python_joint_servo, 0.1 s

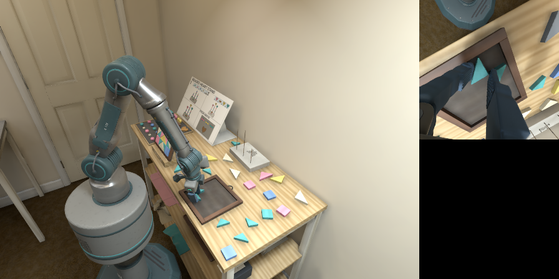R joints 63 20 135 35 28 -26, 260 -302 32, 24 11 -96, 89 37 26, 31. Torso joints 142. Base. Camera -342 -813 840, 68 49 -55, 58 -82 -1
arm.servo_j([1.093, 0.348, 2.365, 0.603, 0.484, -0.461])
arm.gripper.move(0.031)
torso.move(0.142)
base.move(0.000, 0.000, 0.000)

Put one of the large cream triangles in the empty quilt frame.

arm.servo_j([1.092, 0.334, 2.366, 0.590, 0.494, -0.445])
arm.gripper.move(0.042)
